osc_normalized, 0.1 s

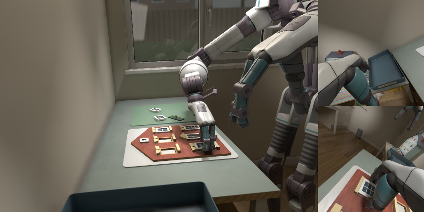R 571 67 35, 0 1 -100, 22 98 1, 51, tips 21 23 153, 30 94 155, 6 95 154. L 674 483 299, 2 0 -100, -100 0 -2, 119, tips 21 13 152, 30 -130 154, 6 -130 154. Base. Camera 977 781 418, -28 -92 -26, -95 30 -5

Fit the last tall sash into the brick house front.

[0.000, 0.000, 0.006, 0.000, 0.000, 0.000, 0.38, -0.006, -0.037, 0.006, 0.000, 0.031, 0.006, 0.000, 0.023, 0.006, 0.000, 0.000, 0.000, 0.000, 0.000, 0.000, -1.00, 0.000, 0.000, 0.000, 0.000, 0.000, 0.000, 0.000, 0.000, 0.000, 0.000, 0.000, 0.000]
